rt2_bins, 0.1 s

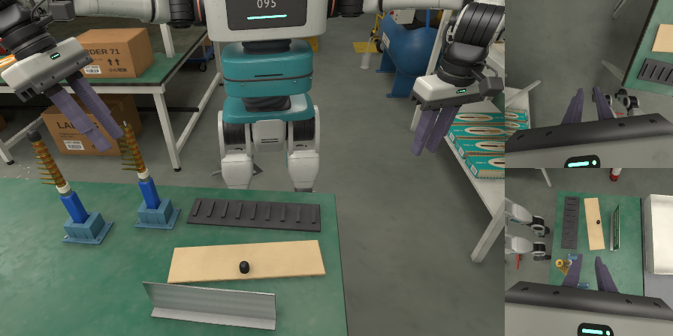R 537 -307 293, 9 39 -92, 97 -23 -1, 30. L 457 324 177, -10 -2 -99, 21 -98 0, 26. Base. Camera 1028 -31 590, -79 -3 -62, 1 100 -6

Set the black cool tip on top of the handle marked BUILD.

0 135 139 122 129 129 114 195 128 128 128 128 128 128 203 128 128 128
